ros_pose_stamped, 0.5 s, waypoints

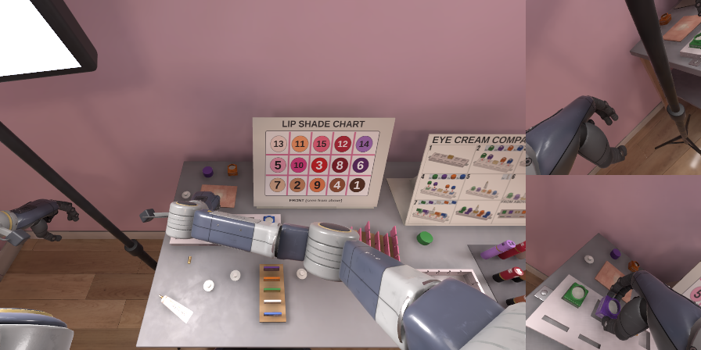R 455 181 61, 0 0 -100, 100 -1 0, 31, tips 15 24 124, 24 70 125, 6 70 125, -10 43 56, -22 42 51. L 403 560 96, 0 0 -100, -98 20 0, 45, tips 15 -17 124, 24 -77 126, 6 -77 125, -10 -41 66, -21 -39 59. Base. Head 0 53. Camera 107 3 730, 60 0 -80, 0 -100 0
right_pose: {position: {x: 0.4554, y: 0.1805, z: 0.0612}, orientation: {x: 0.711, y: 0.703, z: 0.001, w: 0.002}}
right_gripper: {position: 0.0312}
right_thumb: {thumb_x: 0.0149, thumb_y: 0.0240, thumb_z: 0.1242}
right_index: {index_x: 0.0243, index_y: 0.0701, index_z: 0.1254}
right_middle: {middle_x: 0.0059, middle_y: 0.0702, middle_z: 0.1253}
right_ring: {ring_x: -0.0103, ring_y: 0.0430, ring_z: 0.0556}
right_little: {little_x: -0.0220, little_y: 0.0420, little_z: 0.0509}
left_pose: {position: {x: 0.4033, y: 0.5603, z: 0.0957}, orientation: {x: -0.632, y: 0.775, z: -0.001, w: 0.001}}
left_gripper: {position: 0.0453}
left_thumb: {thumb_x: 0.0149, thumb_y: -0.0166, thumb_z: 0.1245}
left_index: {index_x: 0.0236, index_y: -0.0772, index_z: 0.1256}
left_middle: {middle_x: 0.0065, middle_y: -0.0766, middle_z: 0.1252}
left_ring: {ring_x: -0.0097, ring_y: -0.0405, ring_z: 0.0657}
left_little: {little_x: -0.0215, little_y: -0.0387, little_z: 0.0594}
base: {forward: 0.0000, left: 0.0000, turn_left: 0.000}
head: {pan: 0.002, tilt: 0.920}

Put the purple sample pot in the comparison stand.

right_pose: {position: {x: 0.4555, y: 0.1804, z: 0.0532}, orientation: {x: 0.711, y: 0.703, z: 0.001, w: 0.002}}
right_gripper: {position: 0.0165}
right_thumb: {thumb_x: 0.0160, thumb_y: 0.0384, thumb_z: 0.1211}
right_index: {index_x: 0.0237, index_y: 0.0632, index_z: 0.1241}
right_middle: {middle_x: 0.0056, middle_y: 0.0624, middle_z: 0.1230}
right_ring: {ring_x: -0.0106, ring_y: 0.0425, ring_z: 0.0562}
right_little: {little_x: -0.0216, little_y: 0.0420, little_z: 0.0510}
left_gripper: {position: 0.0456}
left_thumb: {thumb_x: 0.0150, thumb_y: -0.0169, thumb_z: 0.1245}
left_middle: {middle_x: 0.0065, middle_y: -0.0758, middle_z: 0.1252}
left_little: {little_x: -0.0211, little_y: -0.0392, little_z: 0.0591}
